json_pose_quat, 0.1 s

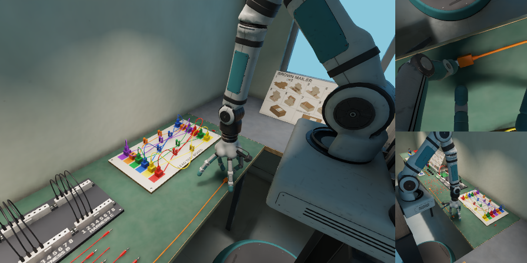R 343 -60 807, -10 2 -100, 97 21 -9, 88, tips 0 -20 147, 112 -36 129, 68 93 131, -12 16 146, -96 -31 141. Base. Camera 162 532 1367, 41 -74 -54, -85 -52 7
{"arm": {"position": [0.343, -0.060, 0.807], "rotation": [0.042, -0.627, -0.778, 0.024], "gripper": 0.088, "thumb": [0.000, -0.020, 0.147], "index": [0.112, -0.036, 0.129], "middle": [0.068, 0.093, 0.131], "ring": [-0.012, 0.016, 0.146], "little": [-0.096, -0.031, 0.141]}, "base": [0.000, 0.000, 0.000]}

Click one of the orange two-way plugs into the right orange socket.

{"arm": {"position": [0.340, -0.048, 0.793], "index": [0.111, -0.036, 0.130], "middle": [0.069, 0.095, 0.129], "little": [-0.095, -0.031, 0.141]}}
